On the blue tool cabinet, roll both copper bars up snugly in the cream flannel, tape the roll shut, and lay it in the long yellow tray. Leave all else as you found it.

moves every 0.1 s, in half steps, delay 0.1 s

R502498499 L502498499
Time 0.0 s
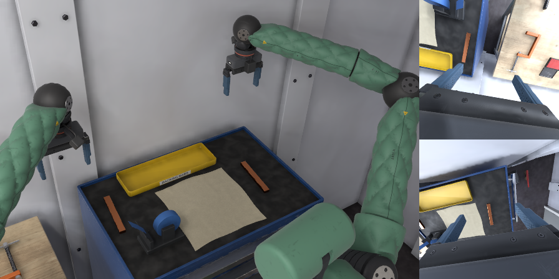C539 R530719595500600500585500553110e645685546 L408719489500600500415500447110e393689366

B496497499
B485490498
B472482496
B463477495
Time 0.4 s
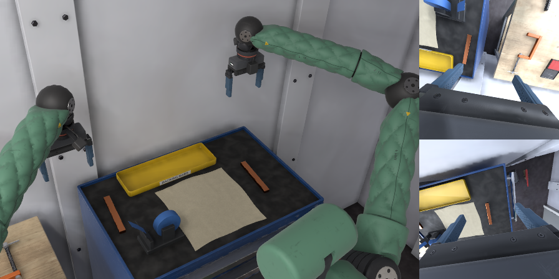C539 R533720594501600500585499553110e649685545 L411720488501600499415500447110e396689365

B458474494
B462476494
B473483495
B487491498
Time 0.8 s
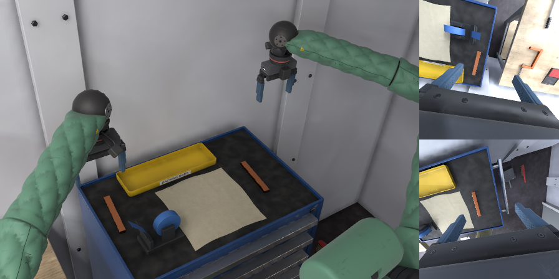C539 R558717584499600500586501552110e669685535 L434717481499600500414500448110e413689359

hold
hold
hold
hold
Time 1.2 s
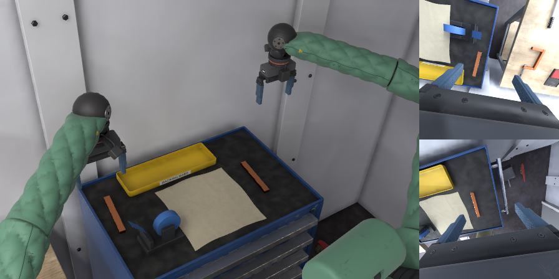C539 R556720586501600499586500551110e671685534 L432721483501600499414500448110e416689359

hold
hold
hold
hold
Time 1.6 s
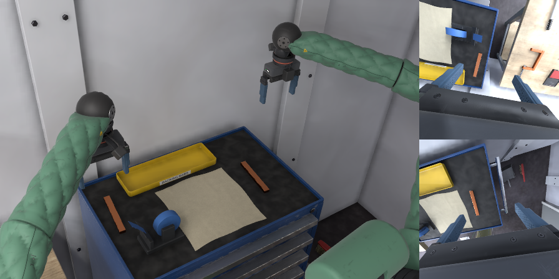C539 R559718584500600500586500551110e673685533 L434719481500600500414500449110e416689358

hold
hold
R497510481500502500460 L503510511500462500460
R490526468500502500460 L501526529502424501460
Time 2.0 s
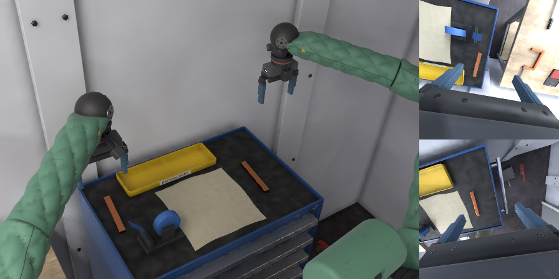C539 R558719584500600500586500551110e672685533 L433719482500600500416500446110e416689358

R483540462499502502460 L499540543500410500460e500498548
R480542458499502502462 L499542545500410500460
R477544453e488502507 L498544547500408500474e496506557
R480542449500502500500 L499542545502408501500e496506555
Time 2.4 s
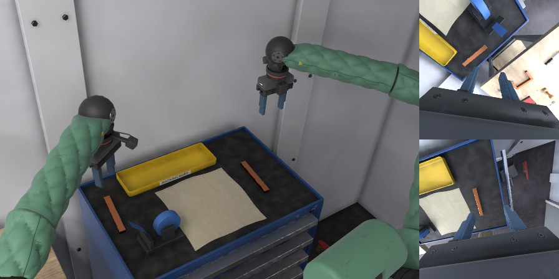C539 R553728576500600500587500550063e673687534 L433728491500600500468500405040e417688365

R480540451 L499544543502410501500e502498554
R480542451500502500500 L499542543500408500500e497510557
R481544454 L499544543500408500500e495514559
R482548458 L498550541500408500500e490526555
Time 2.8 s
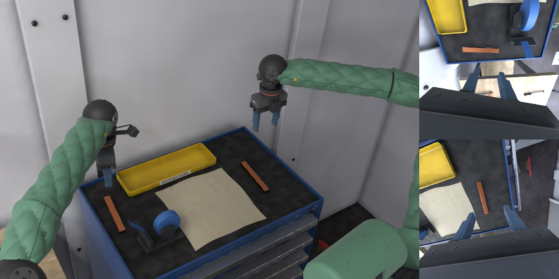C539 R549738566500600500587500549063e672686534 L432738501500600500534500406040e416688374

R483554462500502500500 L500554533501408502500e492522547
R487558470 L500558525502408501500e485534542
R492558477499502502500 L502558517502408501500e487528534
R496562484 L502562509500408500500e486532529
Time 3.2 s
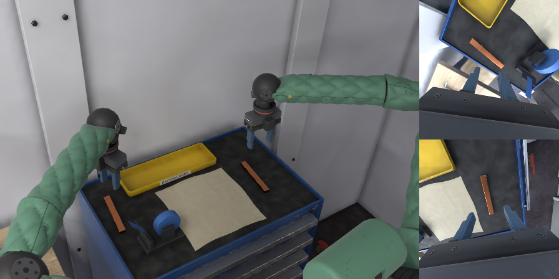C539 R545750559500600500588499548063e670687536 L431751508500600500586500449040e414693382

R500566492500502500500 L503562505500408500500e485532525
R501566496 L502564501500408500500e486530521
R501566498500502500500 L501562498502408501500e483536518
R502566499 L501564498502414501500e487534519
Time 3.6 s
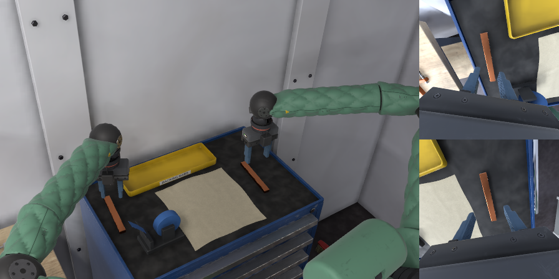C539 R544764557500600500589500547063e669691539 L431765509500600500599500514040e411699384

R502560499 L501558498500444500500
R502548499 L502546499500480500500
R502524499 L504524499
hold
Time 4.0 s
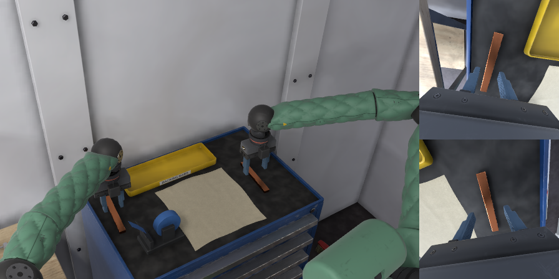C539 R544777558500600500589500546063e668696542 L431777509500600500589500546040e409704385

hold
hold
hold
R500500500
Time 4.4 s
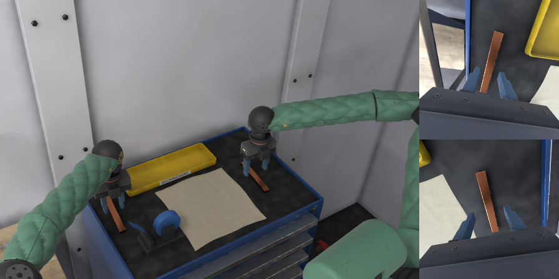C539 R544777557500600500589500546063e668696542 L431777509500600500589500545040e408704385

hold
L502496499
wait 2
R502496499 L502496499
hold
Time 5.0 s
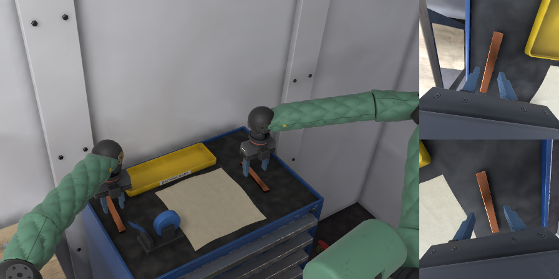C539 R544777557500600500589500546063e668696542 L432777509500600500589500545040e409704385

R502506499
R504524499e487512511
R504532501499500502500e486514513
R502528501
R502516499
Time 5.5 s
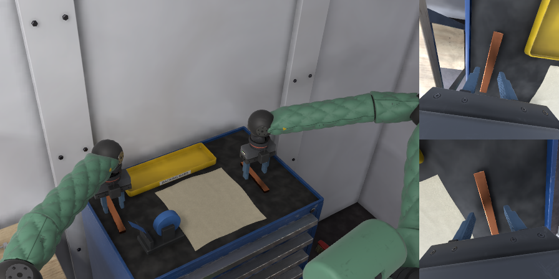C539 R544781558500600500589500546063e668698543 L431777509500600500589500545040e409704385

hold
R502498499
R502498499500500500460
R502498499500500500460
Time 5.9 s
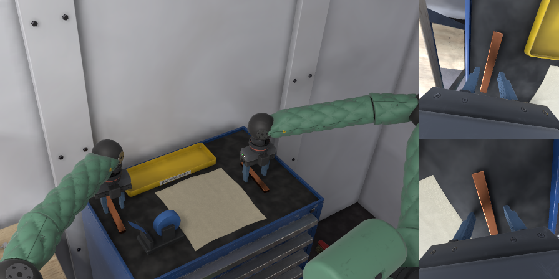C539 R545784558499600500589501546063e668699544 L432777509500600500589500545040e408704385

R502498499500500500460
R502498499500500500460
R501498498500500500471
hold
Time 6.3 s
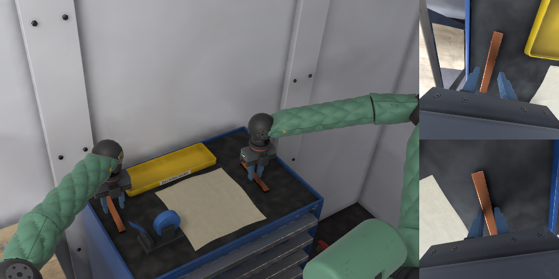C539 R545784558500600500589500546023e668699544 L432777509500600500589500545040e408704385

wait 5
R502496499
R505494497
hold
hold
